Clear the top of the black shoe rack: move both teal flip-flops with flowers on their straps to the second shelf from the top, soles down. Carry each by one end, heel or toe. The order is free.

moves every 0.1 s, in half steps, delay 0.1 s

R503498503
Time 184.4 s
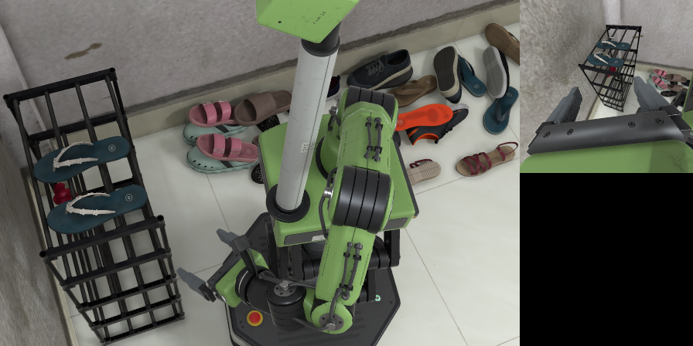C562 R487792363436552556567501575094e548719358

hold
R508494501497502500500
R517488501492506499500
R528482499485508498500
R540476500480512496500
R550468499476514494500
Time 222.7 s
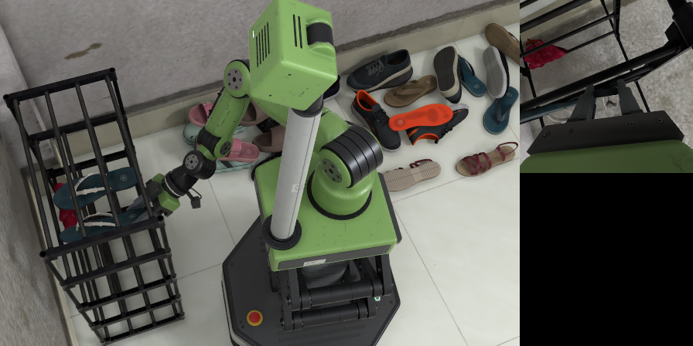C562 R438898427425556464534485407040e508818481

R502508499523500511500
R502504499515500508500
R502500499508500506500
R502500499
hold
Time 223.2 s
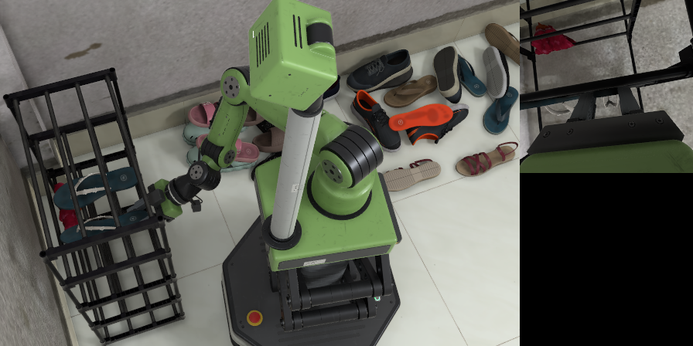C562 R438900427421554471534500406040e507820479

hold
R502498499500500500540
R502498499500500500540
R502498499500500500540
R502498499500500500540
R500498500501500502530
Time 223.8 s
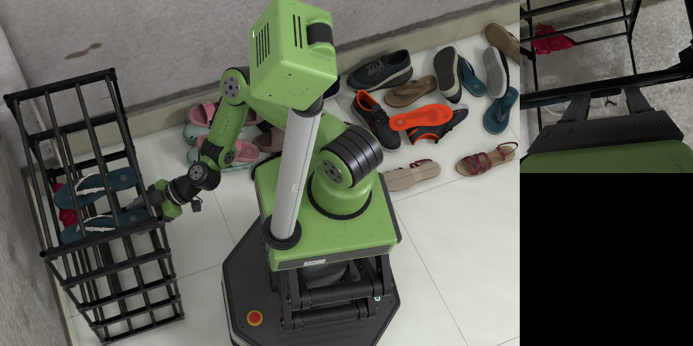C562 R438900427422555471534500406075e507820479

hold
R502496499500500500500
hold
R503494500
R506492500
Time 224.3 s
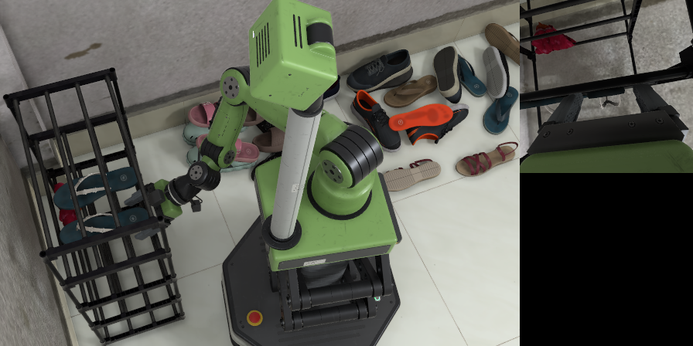C562 R438900427421555471534500406091e507820479

R513486502
R521478506
R530468511
R543462513
R553462518
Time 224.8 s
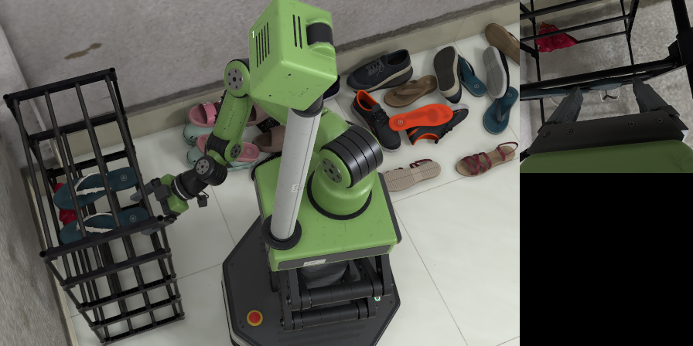C562 R444894429421555471534500406091e511815483

R560462520
R560466520
R553470518
R540478513
R525486507
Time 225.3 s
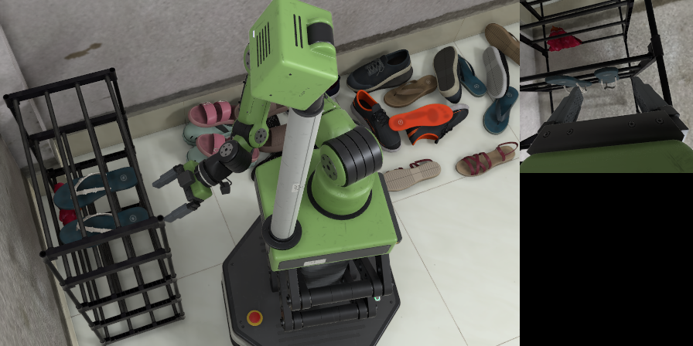C562 R458886434421555471534500406091e522810492

R514492504
hold
hold
hold
hold
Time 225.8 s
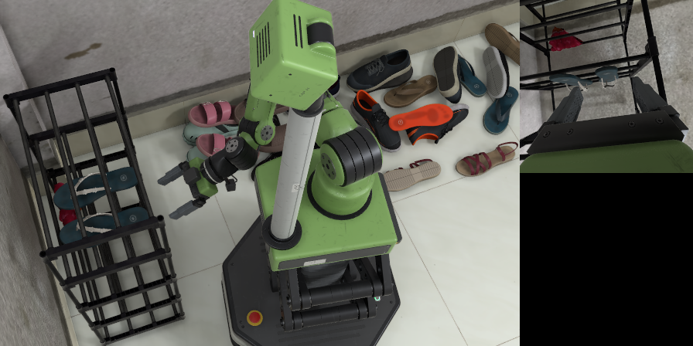C562 R460885435421555471534500406091e523810493

hold
hold
hold
hold
hold
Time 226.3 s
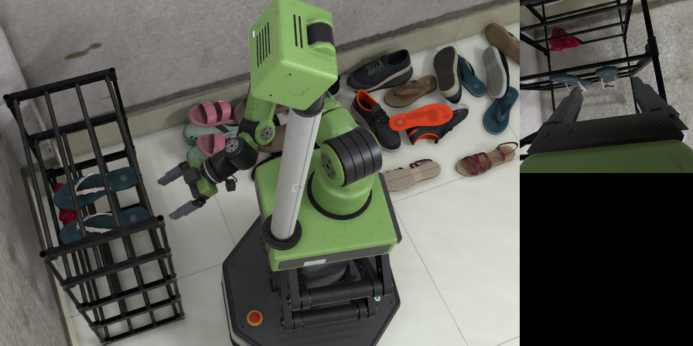C562 R460885435421555471534500406091e523810493

done
